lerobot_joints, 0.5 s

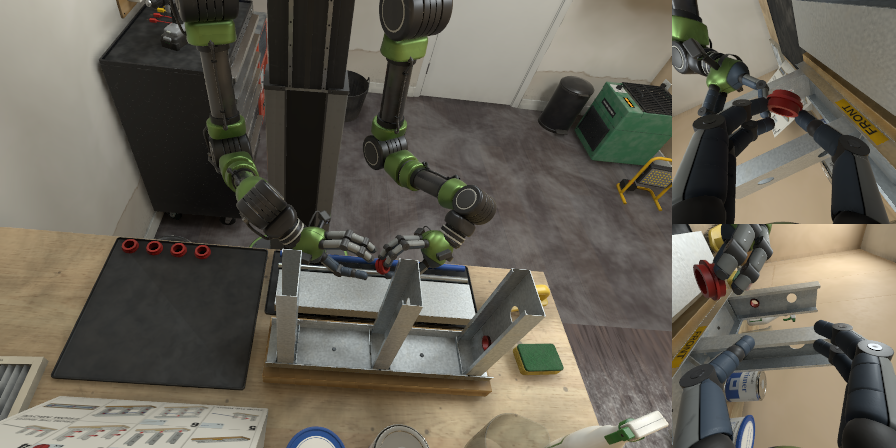R joints -20 6 113 35 -84 -40, 532 122 1138, 37 93 -3, 4 2 100, 66, tips 0 -42 146, 12 41 147, -12 41 147. L joints 27 -3 116 42 -95 -102, 491 195 1069, 32 -92 -20, 38 32 -87, 25, tips 0 21 145, 12 -24 147, -12 -17 145. Torso joints 715. Base. Camera 984 -19 1801, -64 10 -76, 4 99 10
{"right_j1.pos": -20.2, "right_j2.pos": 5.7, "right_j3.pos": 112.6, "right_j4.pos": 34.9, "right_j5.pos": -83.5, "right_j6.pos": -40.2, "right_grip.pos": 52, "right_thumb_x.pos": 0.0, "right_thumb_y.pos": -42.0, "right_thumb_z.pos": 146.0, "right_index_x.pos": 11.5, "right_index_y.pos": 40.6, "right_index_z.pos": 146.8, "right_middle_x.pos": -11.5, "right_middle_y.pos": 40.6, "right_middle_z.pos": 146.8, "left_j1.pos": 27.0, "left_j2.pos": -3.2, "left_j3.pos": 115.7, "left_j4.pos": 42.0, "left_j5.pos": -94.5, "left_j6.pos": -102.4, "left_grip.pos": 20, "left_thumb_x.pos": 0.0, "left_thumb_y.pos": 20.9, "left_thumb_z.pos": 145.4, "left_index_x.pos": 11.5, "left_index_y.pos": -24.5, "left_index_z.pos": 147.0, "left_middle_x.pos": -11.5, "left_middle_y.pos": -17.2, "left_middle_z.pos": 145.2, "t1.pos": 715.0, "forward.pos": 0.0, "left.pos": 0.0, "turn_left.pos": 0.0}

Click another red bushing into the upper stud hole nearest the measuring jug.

{"right_j1.pos": -40.1, "right_j2.pos": 20.2, "right_j3.pos": 93.1, "right_j4.pos": 16.4, "right_j5.pos": -64.8, "right_j6.pos": -14.2, "right_grip.pos": 52, "right_thumb_x.pos": 0.0, "right_thumb_y.pos": -42.4, "right_thumb_z.pos": 146.0, "right_index_x.pos": 11.5, "right_index_y.pos": 40.3, "right_index_z.pos": 146.8, "right_middle_x.pos": -11.5, "right_middle_y.pos": 40.9, "right_middle_z.pos": 146.8, "left_j1.pos": 45.0, "left_j2.pos": 11.3, "left_j3.pos": 98.3, "left_j4.pos": 52.6, "left_j5.pos": -102.5, "left_j6.pos": -95.0, "left_grip.pos": 10, "left_thumb_x.pos": 0.0, "left_thumb_y.pos": 19.9, "left_thumb_z.pos": 145.0, "left_index_x.pos": 11.5, "left_index_y.pos": -20.1, "left_index_z.pos": 146.0, "left_middle_x.pos": -11.5, "left_middle_y.pos": -21.8, "left_middle_z.pos": 146.0, "t1.pos": 715.1, "forward.pos": -0.1, "left.pos": 0.0, "turn_left.pos": 0.0}
